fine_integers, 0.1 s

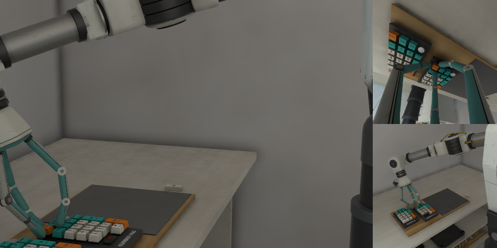R 543 43 46, -37 -8 -93, -6 -99 10, 25, tips 0 -18 199, 16 10 199, -17 10 199. Base. Camera 138 891 399, 20 -96 -20, -98 -20 1
54340,4336,4608,29928,-1163,-5714,2498,0,-1836,19907,1642,952,19929,-1665,983,19921,0,0,0

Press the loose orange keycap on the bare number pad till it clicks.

54047,4315,4592,29927,-1163,-5714,2506,0,-1843,19904,1618,943,19891,-1684,1000,19934,19,-18,2
